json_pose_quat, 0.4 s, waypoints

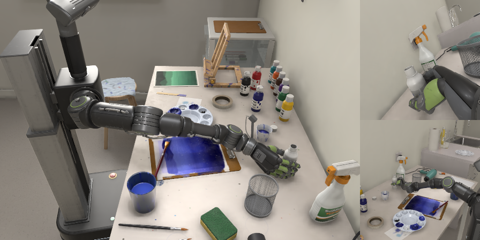R 748 -412 804, 94 -2 -35, 0 -100 5, 51, tips 16 18 113, 25 85 113, 7 84 115, -11 86 113, -28 84 97. Camera 260 -998 1488, 14 78 -61, 98 -18 0
{"arm": {"position": [0.748, -0.412, 0.804], "rotation": [0.019, 0.822, 0.013, 0.570], "gripper": 0.051, "thumb": [0.016, 0.018, 0.113], "index": [0.025, 0.085, 0.113], "middle": [0.007, 0.084, 0.115], "ring": [-0.011, 0.086, 0.113], "little": [-0.028, 0.084, 0.097]}}

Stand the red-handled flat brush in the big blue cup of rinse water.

{"arm": {"position": [0.748, -0.412, 0.805], "rotation": [0.019, 0.821, 0.013, 0.570], "gripper": 0.073, "thumb": [0.016, 0.006, 0.113], "index": [0.025, 0.094, 0.111], "middle": [0.007, 0.095, 0.115], "ring": [-0.011, 0.094, 0.112], "little": [-0.028, 0.092, 0.094]}}
